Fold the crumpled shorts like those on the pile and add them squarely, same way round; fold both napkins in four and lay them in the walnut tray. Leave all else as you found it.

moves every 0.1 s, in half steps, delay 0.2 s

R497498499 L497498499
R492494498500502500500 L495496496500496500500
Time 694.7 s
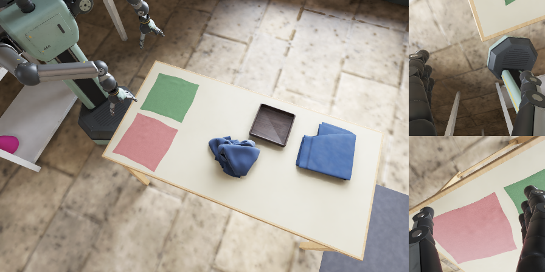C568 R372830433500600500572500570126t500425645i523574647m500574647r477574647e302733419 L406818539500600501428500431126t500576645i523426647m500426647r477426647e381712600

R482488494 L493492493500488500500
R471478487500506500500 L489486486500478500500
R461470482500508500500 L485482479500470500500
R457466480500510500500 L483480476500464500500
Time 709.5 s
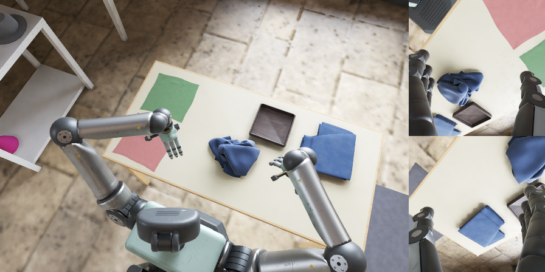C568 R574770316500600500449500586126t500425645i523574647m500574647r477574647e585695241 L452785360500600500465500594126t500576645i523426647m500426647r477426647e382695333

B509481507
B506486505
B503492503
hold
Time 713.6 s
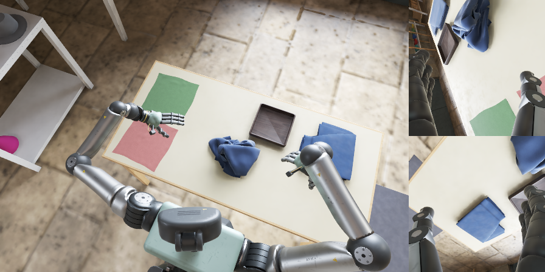C568 R586770320500600500446500584126t500425645i523574647m500574647r477574647e600695245 L452810387580559486440575473126t500576645i523426647m500426647r477426647e359768329

L628526471479514504500e588522575
L624520466482516509500e594506573
L618516463485518514500e600492567
L611514462490518518500e605480564
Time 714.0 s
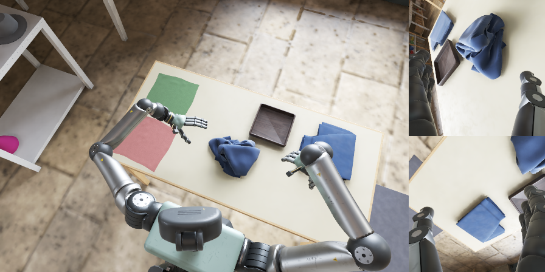C568 R586770320500600500447500585126t500425645i523574647m500574647r477574647e600695245 L480818382579552467438570464126t500576645i523426647m500426647r477426647e377777346

L602512463495516522500e606466557
L587512465500514526500e602456548
L571512470505514527500e600446540
L559510478509512530500e600438532
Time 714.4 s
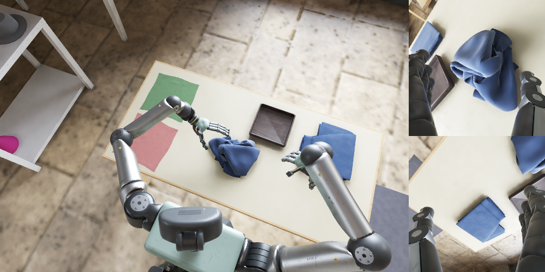C568 R586770320500600500447500585126t500425645i523574647m500574647r477574647e600695245 L505822374566558452425558467126t500576645i523426647m500426647r477426647e400773360

L550508486513508532500e598436522
L537506496516506530500e589434511
L529502505519504531500e588428505
L518498515522502531500e583432498
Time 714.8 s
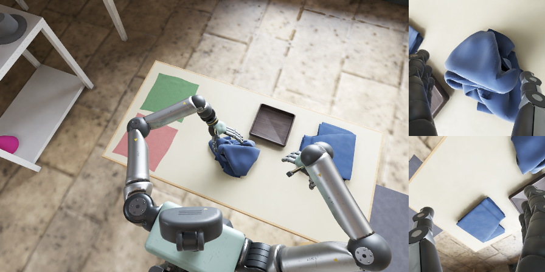C568 R587770320500600500447500584126t500425645i523574647m500574647r477574647e600695245 L518826370546574451411540477126t500576645i523426647m500426647r477426647e420760366

L511494521525500529500e578432489
L505490527525498525500e566436485
L501484532524498523500e561440481
L497480537524498520500e557446479
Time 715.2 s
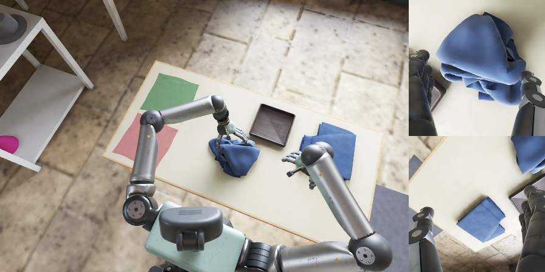C568 R587770319500600500447500585126t500425645i523574647m500574647r477574647e600695245 L523826373527589463404522484126t500576645i523426647m500426647r477426647e438745366

L495478538526496519500e552452477
L494474536525494518500e546456476
L494474532521496515500e542462477
L493474528517496513500e536468478
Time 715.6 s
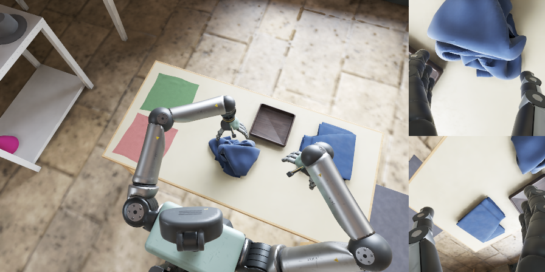C568 R587770319500600500447500584126t500425645i523574647m500574647r477574647e600695245 L522823382512597481402509484126t500576645i523426647m500426647r477426647e449733361

L494476525515496509500e528474480
L494480520513498506500e521480485
L495484515510498505500
L495488510507498503500
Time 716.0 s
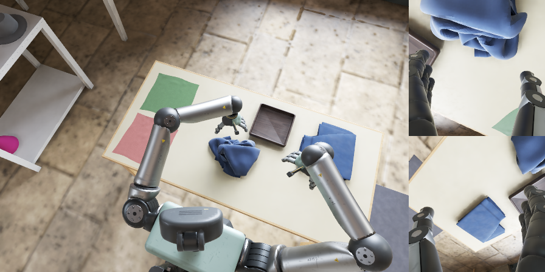C568 R587770319500600500447500584126t500425645i523574647m500574647r477574647e600695245 L521817389503600494402502482126t500576645i523426647m500426647r477426647e456725357

L495494503
hold
hold
hold
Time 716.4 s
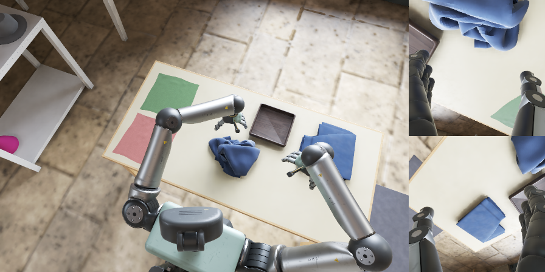C568 R587770319500600500447500584126t500425645i523574647m500574647r477574647e600695245 L521815392500600500402500481126t500576645i523426647m500426647r477426647e457722355

hold
hold
hold
L494500499
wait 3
L499502498t500497500i500503500m500503500r500503500
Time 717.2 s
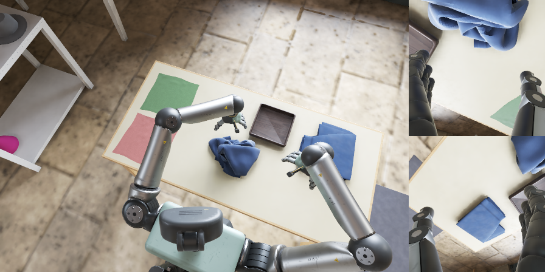C568 R587770319500600500447500584126t500425645i523574647m500574647r477574647e600695245 L521815392500600499402500481126t500576645i523426647m500426647r477426647e457722355

L500506500t500493500i500507500m500507500r500507500
L501512502501498502500t500491500i500509500m500509500r500509500
L501516502t500490500i500510500m500510500r500510500
L501518502t500490500i500510500m500510500r500510500
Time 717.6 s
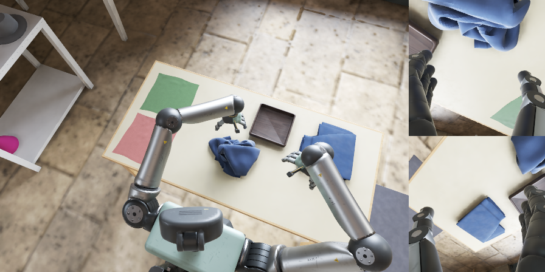C568 R587770319500600500447500584126t500425645i523574647m500574647r477574647e600695245 L521816393500600500402500480121t500571645i523431647m500431647r477431647e457723355

L501520502t500492500i500510500m500510500r500510500
L500520500t500494500i500511500m500511500r500511500
L500518500t500494500i500511500m500511500r500511500
L500518500502498499500t500493500i500511500m500511500r500511500
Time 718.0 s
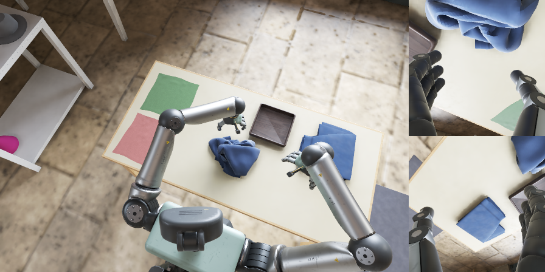C568 R587770319500600500447500585126t500425645i523574647m500574647r477574647e600695245 L522821393499600500402499480098t500560646i523444647m500444647r477444647e459726356

L499520498t500492499i500511500m500511500r500511500
L499518498t500492499i500511500m500511500r500511500
L500518500t500491500i500512500m500512500r500512500
L500518500500498500500t500490500i500512500m500512500r500512500
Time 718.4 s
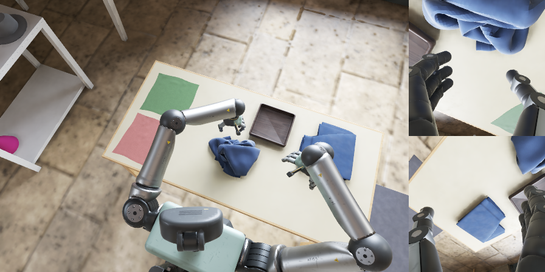C568 R587770319500600500447500584126t500425645i523574647m500574647r477574647e600695245 L522825393500600500402500479077t500553645i523457647m500457647r477457647e460729357

L499518498t500490500i500510500m500510500r500510500
L499518498t500490500i500505500m500505500r500505500
L498518501t500490500i500504500m500504500r500504500
L497520499t500489500
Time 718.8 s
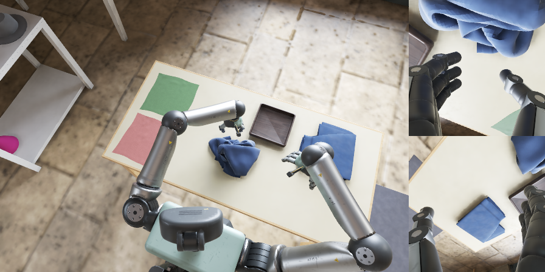C568 R587770319500600500447500584126t500425645i523574647m500574647r477574647e600695245 L523830394499600500402499478054t500542645i523470647m500470647r477470647e461732357

L497520499500498500500t500498499
L497520499t500491498i500506499m500506499r500506499
L499518498t500497500i500500499m500500499r500500499e506508499
L499518498t500499500i500500499m500500499r500500499
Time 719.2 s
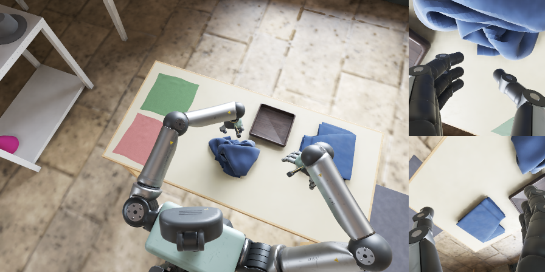C568 R587770319500600500447500584126t500425645i523574647m500574647r477574647e600695245 L523834394499600500403499477043t500534645i523473647m500473647r477473647e462735358

L496518498t500498500i500497500m500497500r500497500
L496520498
L496518498502498499500
L496518498t500499500
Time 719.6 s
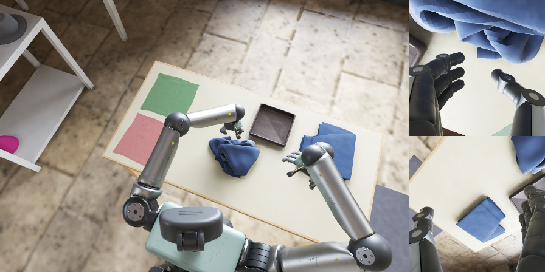C568 R587770319500600500447500584126t500425645i523574647m500574647r477574647e600695245 L523839394499600500403499477039t500530645i523474646m500474646r477474646e463737358

L495518496
L495520496
L494518499
L493518497499498498500
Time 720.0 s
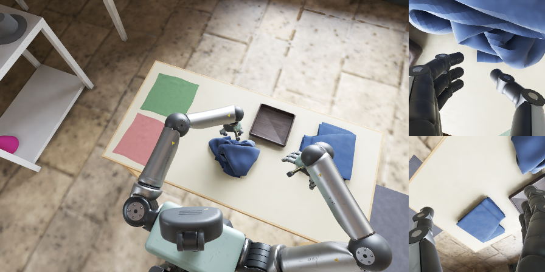C568 R587770319500600500447500584126t500425645i523574647m500574647r477574647e600695245 L523843393499600501403500476038t500529644i523473646m500473646r477473646e463739359

L495518496
L495518496
L493518497
L493514497
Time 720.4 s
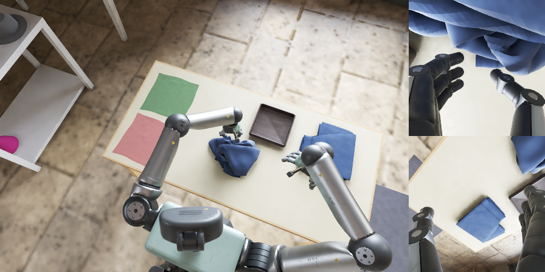C568 R587770319500600500447500584126t500425645i523574647m500574647r477574647e600695245 L522848393500600500403500475038t500529644i523473646m500473646r477473646e462742359

L495510496
hold
hold
hold
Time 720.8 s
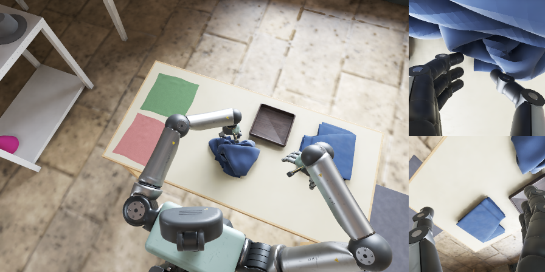C568 R587770319500600500447500584126t500425645i523574647m500574647r477574647e600695245 L522851393500600500403500476038t500529644i523473646m500473646r477473646e462745360

Lt500497500i500501500m500501500r500501500
Lt500493499i500503500m500503500r500503500
L496500498
L496502498t500502500i500499500m500499500r500499500
L497498499t500504501
hold
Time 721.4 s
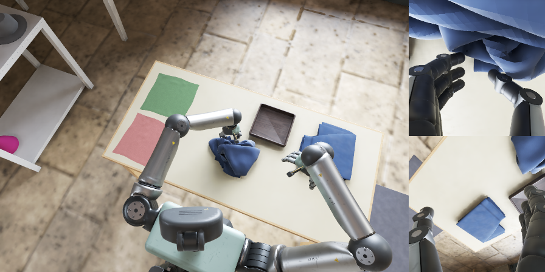C568 R587770319500600500447500584126t500425645i523574647m500574647r477574647e600695245 L522851393500600500403500476032t500525644i523475646m500475646r477475646e462745360

hold
hold
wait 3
L498502497
L498504497
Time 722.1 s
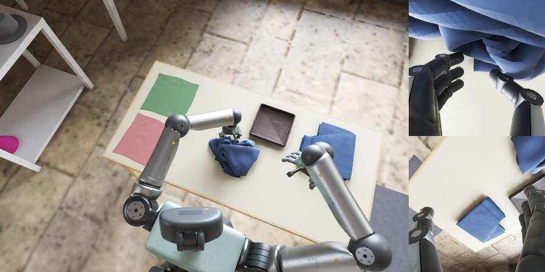C568 R587770319500600500447500584126t500425645i523574647m500574647r477574647e600695245 L522851393500600500403500476037t500528645i523473646m500473646r477473646e462745360

L497504499
L497504499
L497506499
L497504499
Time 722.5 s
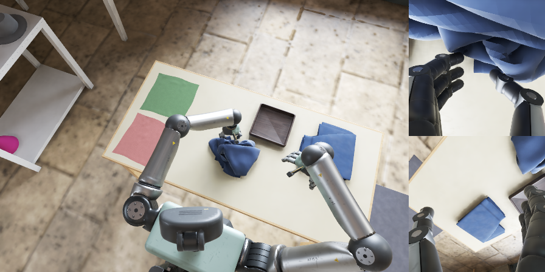C568 R587770319500600500447500584126t500425645i523574647m500574647r477574647e600695245 L522852393500600500403500476037t500528645i523473646m500473646r477473646e462745360

L497504499
L496504498
L496506498
L499506498
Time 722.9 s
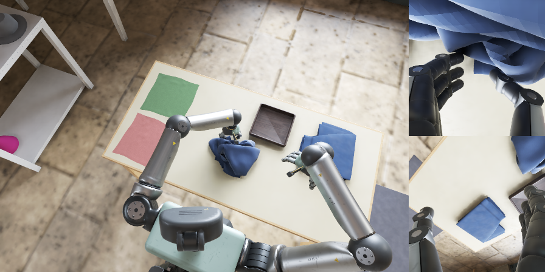C568 R587770319500600500447500584126t500425645i523574647m500574647r477574647e600695245 L522853393500600500403500476037t500528645i523473646m500473646r477473646e462746360

L499504498
L496504498
L496504498
L497504499
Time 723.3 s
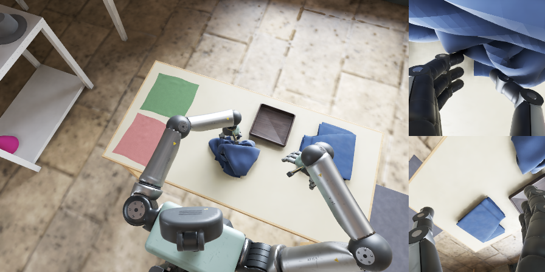C568 R587770319500600500447500584126t500425645i523574647m500574647r477574647e600695245 L522855393500600500403500476037t500528645i523473646m500473646r477473646e463747360

L497504499t500501500
L496504498
L497504499
L499504498
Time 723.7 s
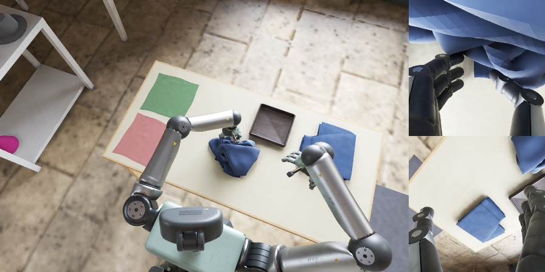C568 R587770319500600500447500584126t500425645i523574647m500574647r477574647e600695245 L522856393500600500403500476038t500528645i523473646m500473646r477473646e463748360

L498504497
L496504498
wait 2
Lt500498500i500503500m500503500r500503500
Lt500496500i500504500m500504500r500504500
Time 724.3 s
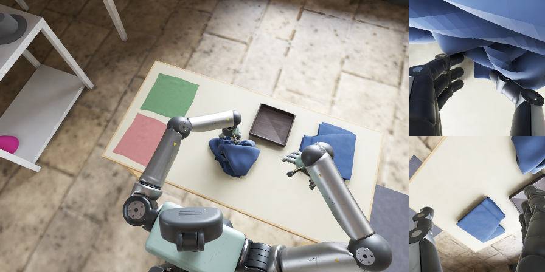C568 R587770319500600500447500584126t500425645i523574647m500574647r477574647e600695245 L522856393500600500403500476038t500528645i523473646m500473646r477473646e463749360

Lm500504500r500504500
Lt500496500i500504500m500504500r500504500
Lt500496500i500504500m500504500r500504500
Li500504500m500504500r500504500
Lt500496500i500504500m500504500r500504500
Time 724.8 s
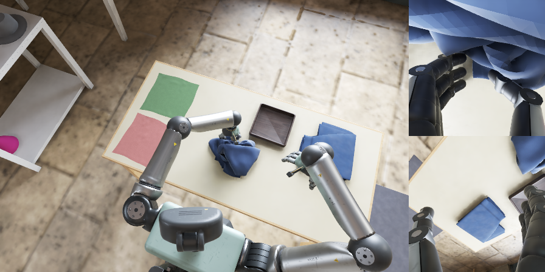C568 R587770319500600500447500584126t500425645i523574647m500574647r477574647e600695245 L522856393499600500403500475031t500526644i523477646m500477646r477477646e463749360

L499504498i500504500m500504500r500504500
Lt500496500i500504500m500504500r500504500
Li500504500m500504500r500504500
Lt500496500i500504500m500504500r500504500
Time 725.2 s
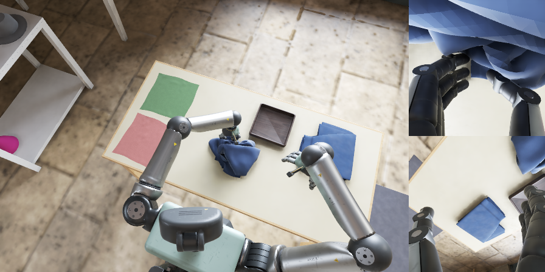C568 R587770319500600500447500584126t500425645i523574647m500574647r477574647e600695245 L522856393499600500403500475023t500523644i523481646m500482646r477482646e463749360

Li500504500m500504500r500504500
L499502498i500504500m500504500r500504500
Lt500497500i500505500m500504500r500504500
L499504498i500505500m500504500r500504500
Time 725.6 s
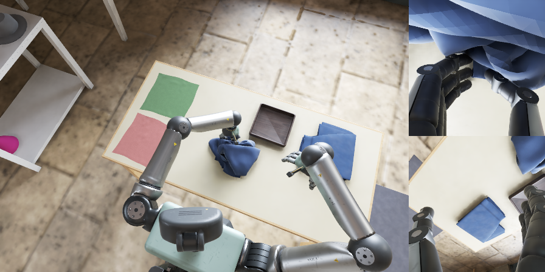C568 R587770319500600500447500584126t500425645i523574647m500574647r477574647e600695245 L522856393499600500403500475016t500520644i523486646m500487646r477487646e463749360

Lt500497501i500505500m500505500r500504500
Lt500499501i500505500m500505500r500504500
Lt500501500i500505500m500506500r500504500
L499504498i500505500m500507499r500504500
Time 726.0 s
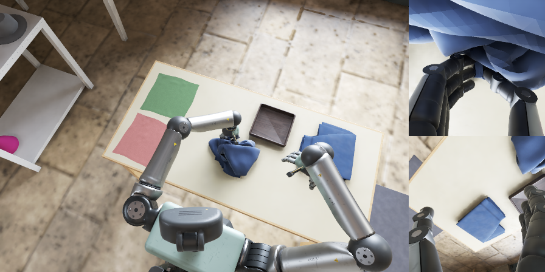C568 R587770319500600500447500584126t500425645i523574647m500574647r477574647e600695245 L522856393499600500403500475011t500519645i523491647m500490647r477492646e463749360

Lt500501500i500506500m500508499r500505500
Li500506499m500508498r500505500
Li500501499m500503498r500500499
L496502498t500490497i500505497m500508496r500504498
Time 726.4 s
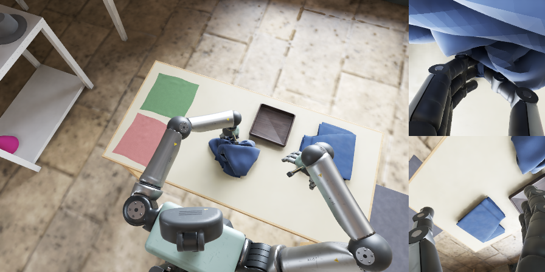C568 R587770319500600500447500585126t500425645i523574647m500574647r477574647e600695245 L522856393500600500403500476009t500521645i523497647m500494648r477497647e463749360

Lt500481493i500509496m500512494r500507496
Lt500476489i500512494m500515493r500511495
L499502498
L499502498t500482491i500506497m500514494
hold
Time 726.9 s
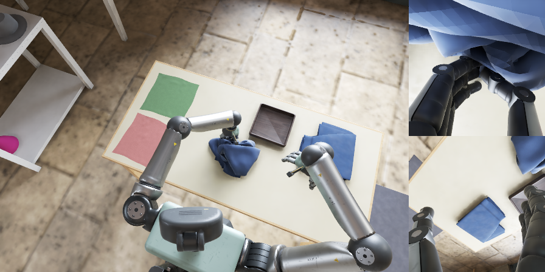C568 R587770319500600500447500584126t500425645i523574647m500574647r477574647e600695245 L522857393500600500403500476000t500514643i523505643m500497646r477504643e463749360

hold
L497504499
Lr500501500
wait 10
L496502498
hold
L499504498
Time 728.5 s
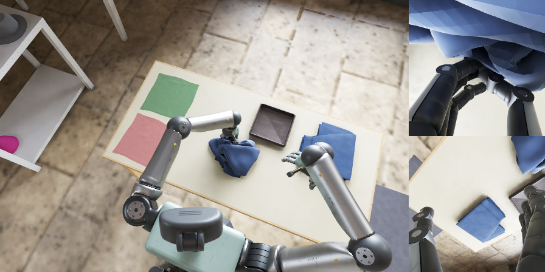C568 R587770319500600500447500584126t500425645i523574647m500574647r477574647e600695245 L522857393500600500403500476000t500512642i523509641m500496646r477509641e463749360

Lm500515493
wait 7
L497496499
L497490502
L498482504
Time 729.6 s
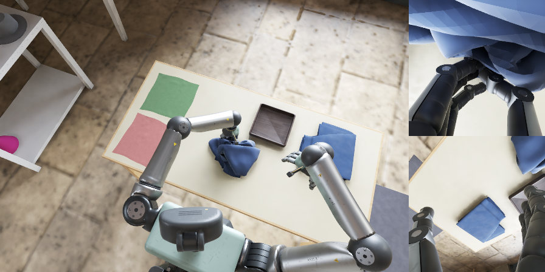C568 R587770319500600500447500585126t500425645i523574647m500574647r477574647e600695245 L522857393500600500403500475000t500512642i523509641m500496646r477509641e463749360

L499474506t500483492m500516493
L500470507
L497470507i500502500
L497472507r500501500
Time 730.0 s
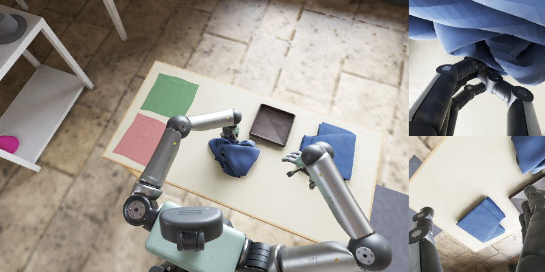C568 R587770320500600500447500584126t500425645i523574647m500574647r477574647e600695245 L522853394500600500403500476000t500511642i523510641m500495647r477510641e463747360

L497474507m500518492
L499478506t500484491
L499482503i500501499r500501500
L497490499
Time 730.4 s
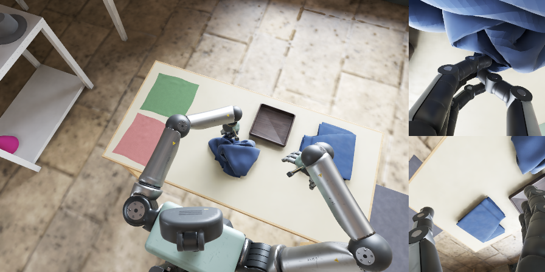C568 R587770319500600500447500585126t500425645i523574647m500574647r477574647e600695245 L522848396500600500403500476000t500510642i523511642m500495648r477510641e463744359

hold
hold
hold
hold
hold
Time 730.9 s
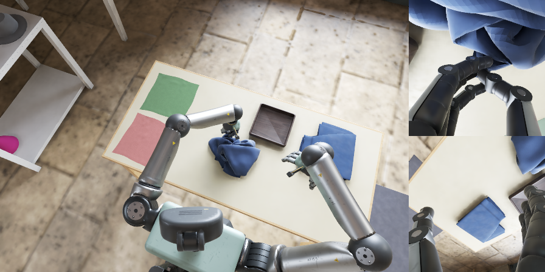C568 R587770319500600500447500584126t500425645i523574647m500574647r477574647e600695245 L522845396500600500403500475000t500510642i523512641m500494648r477511641e463743359

R495502496500492500500 L495484496500498500500
R493504493500484500500 L494466494502496499500
R493508488500476500500 L493448493502496496500
R492510486500470500500 L493438488502496496500
R491512485500466500500 L490430487505494497500e475452497
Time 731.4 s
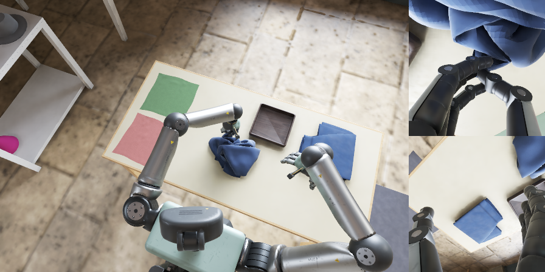C568 R586771319500600500440500580126t500425645i523574647m500574647r477574647e600695245 L522841396501600501404501474000t500510642i523512641m500494648r477511641e461741359

R491510485502466499500 L490430487505494497500
R491512485500466500500 L490428487503494498500
R490512487500466500500 L491430485502494496500
R491512489500466500500e500500496 L490432487502494496500t500484492
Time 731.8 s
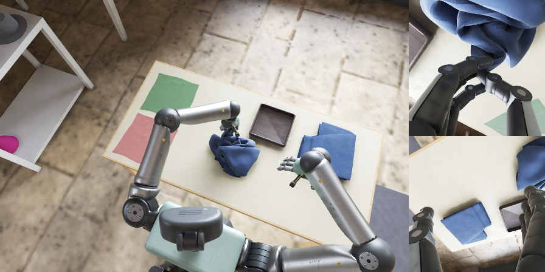C568 R585773316500600501421500562126t500425645i523574647m500574647r477574647e602697242 L520826393503600505405504470000t500510642i523512641m500494648r477511641e454731359

R490512487500464500500 L487430487503494498500
R490512487499466498500 L489430486505492497500
R490512487502466499500 L489432486505494497500e480462487
R488512488500466500500 L487430487503494498500e482460483
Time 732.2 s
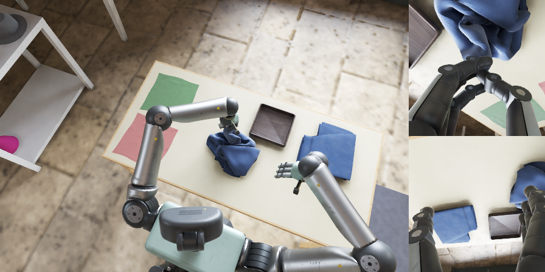C568 R583777313500600500408500539126t500425645i523574647m500574647r477574647e603697240 L519811391505600508406508465000t500509642i523512641m500494648r477511641e448722358

R490510487500466500500 L488430484503494498500r500501500e483458480
R489512490500468500500 L488432484506494494500e475452475
R488512488500470500500 L486432485506492491500e468456478
R487512490500472500500 L483430484505492490500e462466484
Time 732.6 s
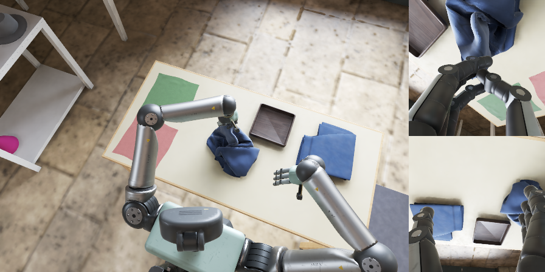C568 R582779311500600500401500514126t500425645i523574647m500574647r477574647e604698239 L517796388508599512408512461000t500509642i523512641m500494648r477511641e443713354

R488510491500474500500 L483432484505494490500e460474485
R489512490500472500500e509512506 L483434484507492489500e460476485
R489512490502472499500e516520507 L485432483507492489500e461476482
R488512488502472499500e511516507 L485430483507492489500e462464472
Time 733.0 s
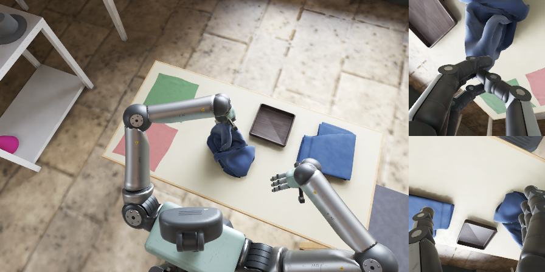C568 R580783309500600500400500492126t500425645i523574647m500574647r477574647e604699238 L514781385514597517412521457000t500509642i523512641m500494648r477512641e434705350

R488514488500474500500 L484432482507492489500e463464466
R488512488500472500500 L483430480507492489500e463472471
R488512491500472500500 L481434481507492489500e465482477
R489512493500472500500 L482432483507492489500e465482477
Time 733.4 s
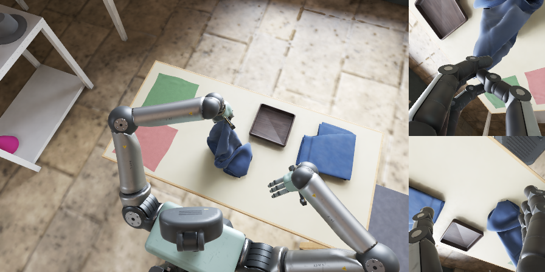C568 R578786307500600500404500472126t500425645i523574647m500574647r477574647e607702238 L511767382522595524417531453000t500509642i523512641m500494648r477512641e425697344

R489512490499474498500 L482434483507494489500e468484478
R489512490500474500500 L483434480507494489500e469486477
R488512491500474500500 L481434481507492489500e471486476
R489512490500472500500e510512508 L480432479507492489500
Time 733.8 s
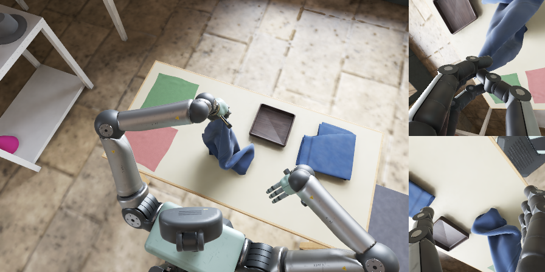C568 R576789306500600500412500452126t500425645i523574647m500574647r477574647e607703238 L508752378529591531423541451000t500509642i523512641m500494648r477512641e416693338

R489510490500474500500e515520509 L483436480508492490500
R492510491500478500500e511516507 L485446483506494491500
R494506494502484499500e504508507 L488462488505496492500
R496502498e500502504 L493480493
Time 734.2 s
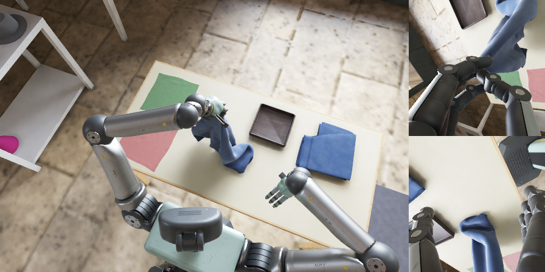C568 R573792304500600500424500435126t500425645i523574647m500574647r477574647e609705239 L505738375534586538430550449000t500509642i523512641m500494648r477512641e409690333

R496500498500498500500
hold
hold
hold
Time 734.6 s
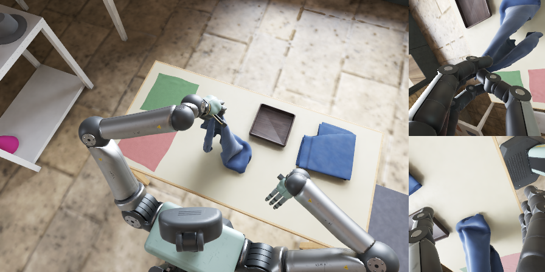C568 R573792303500600500427500431126t500425645i523574647m500574647r477574647e610706239 L504735374535585539432552449000t500509642i523512641m500494648r477512641e407689331

hold
R496498498
hold
hold
